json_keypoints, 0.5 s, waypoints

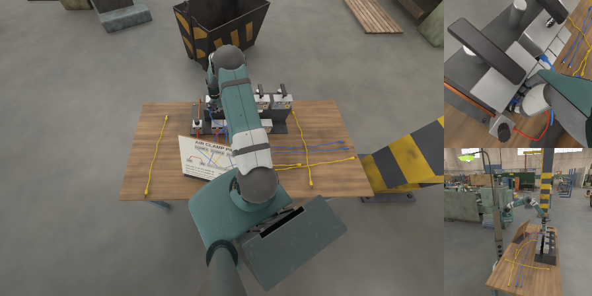R 628 -121 1001, 30 52 -80, -42 -68 -60, 9, tips 13 37 124, 20 61 125, 4 60 125. Base. Head -29 63. Camera -4 142 1811, 40 -22 -89, -48 -88 0
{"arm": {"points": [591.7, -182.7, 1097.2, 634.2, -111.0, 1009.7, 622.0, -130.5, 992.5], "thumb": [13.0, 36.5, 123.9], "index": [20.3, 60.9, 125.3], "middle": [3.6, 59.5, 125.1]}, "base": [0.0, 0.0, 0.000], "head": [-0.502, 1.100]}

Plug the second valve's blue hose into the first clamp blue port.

{"arm": {"points": [591.4, -182.3, 1097.1, 637.9, -103.7, 1015.6, 617.4, -136.8, 986.5], "thumb": [15.4, 25.0, 123.8], "index": [20.8, 68.0, 125.2], "middle": [4.0, 67.3, 125.1]}, "base": [-0.2, 0.0, 0.000], "head": [-0.501, 1.100]}
